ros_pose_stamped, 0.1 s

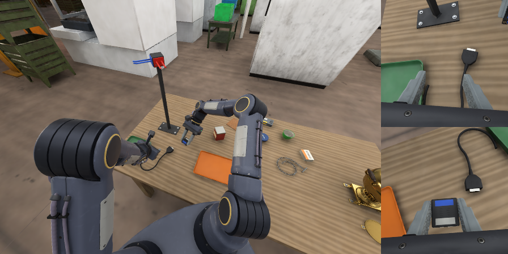R 512 -196 94, -28 60 -75, 91 42 0, 39. L 515 -11 128, 57 -31 -76, -73 -62 -29, 58. Base. Camera 46 -32 763, 62 -26 -74, -39 -92 0
right_pose: {position: {x: 0.5116, y: -0.1961, z: 0.0944}, orientation: {x: -0.503, y: -0.788, z: -0.191, w: 0.298}}
right_gripper: {position: 0.0394}
left_pose: {position: {x: 0.5151, y: -0.0105, z: 0.1277}, orientation: {x: 0.831, y: -0.437, z: 0.345, w: 0.006}}
left_gripper: {position: 0.0578}
base: {forward: 0.0000, left: 0.0000, turn_left: 0.000}

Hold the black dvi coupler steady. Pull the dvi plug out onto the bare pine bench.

right_pose: {position: {x: 0.4659, y: -0.2252, z: 0.1066}, orientation: {x: -0.502, y: -0.788, z: -0.190, w: 0.301}}
right_gripper: {position: 0.0296}
left_pose: {position: {x: 0.5117, y: -0.0007, z: 0.1260}, orientation: {x: 0.834, y: -0.429, z: 0.346, w: -0.021}}
